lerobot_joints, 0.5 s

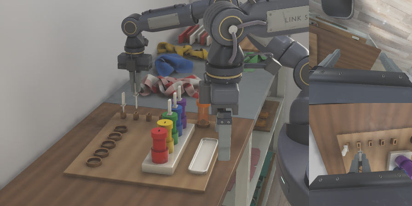R joints 17 52 3 45 -22 78 -89, 617 -408 135, 0 0 -100, -98 21 0, 7. L joints 10 -1 -3 91 -20 85 -12, 361 380 325, 0 0 -100, 0 100 0, 110. Torso joints 586. Base. Camera 415 1267 758, 8 -92 -37, -100 -7 -2
{"right_j1.pos": 17.3, "right_j2.pos": 52.1, "right_j3.pos": 3.2, "right_j4.pos": 45.5, "right_j5.pos": -22.1, "right_j6.pos": 77.6, "right_j7.pos": -89.4, "right_grip.pos": 7, "left_j1.pos": 10.0, "left_j2.pos": -1.0, "left_j3.pos": -2.9, "left_j4.pos": 91.4, "left_j5.pos": -19.6, "left_j6.pos": 85.3, "left_j7.pos": -11.9, "left_grip.pos": 100, "t1.pos": 586.2, "forward.pos": 0.0, "left.pos": 0.0, "turn_left.pos": 0.0}

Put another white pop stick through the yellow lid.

{"right_j1.pos": 7.5, "right_j2.pos": 39.4, "right_j3.pos": 3.5, "right_j4.pos": 62.2, "right_j5.pos": -22.4, "right_j6.pos": 77.6, "right_j7.pos": -78.0, "right_grip.pos": 4, "left_j1.pos": 10.0, "left_j2.pos": -1.0, "left_j3.pos": -2.9, "left_j4.pos": 91.4, "left_j5.pos": -19.6, "left_j6.pos": 85.2, "left_j7.pos": -11.9, "left_grip.pos": 100, "t1.pos": 586.1, "forward.pos": -0.1, "left.pos": 0.0, "turn_left.pos": 0.0}
